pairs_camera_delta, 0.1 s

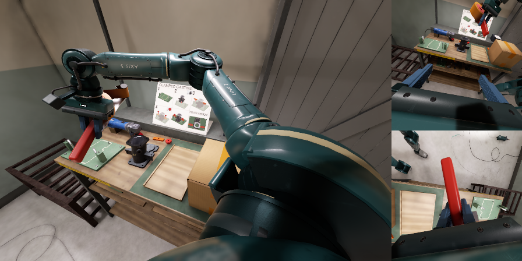R -329 10 418, -27 84 47, -96 -19 -20, 22. L -591 237 106, 27 -16 95, 95 19 -24, 110. Base. Head -53 35. Camera 607, 0 -82 -58

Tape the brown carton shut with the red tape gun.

R: position x=-1 y=-1 z=+0 rotation rx=+0.5 ry=+0.0 rz=+0.1 grip=-22 | L: position x=+0 y=+0 z=+0 rotation rx=+0.0 ry=+0.0 rz=+0.0 | base forward=+52 left=+19 turn_left=-0.3 | head pan=+0.1 tilt=+0.0
